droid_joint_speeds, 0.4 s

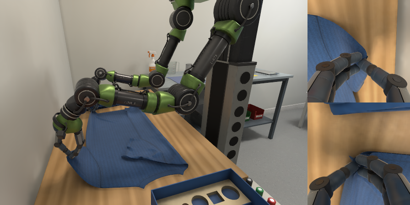R joints 12 17 86 -161 64 -29, 637 -307 845, 5 0 -100, -97 -25 -5, 0, tips 0 -9 145, 12 4 146, -12 4 147. L joints 2 27 80 11 -65 164, 704 220 900, 5 0 -100, 97 -23 5, 0, tips 0 8 145, 12 -3 146, -12 -4 147. Torso joints 633. Base. Camera 593 803 1284, -30 -89 -35, -95 32 0

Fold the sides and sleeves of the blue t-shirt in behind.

[0.03, -0.11, 0.19, 0.07, -0.01, -0.06, 1.00, 0.000, 0.000, 0.000, 0.000, 0.000, 0.000, 0.000, 0.000, 0.000, 0.01, -0.17, 0.46, 0.04, -0.19, -0.03, 1.00, 0.000, 0.000, 0.000, 0.000, 0.000, 0.000, 0.000, 0.000, 0.000, 0.000, 0.000, 0.000, 0.000]
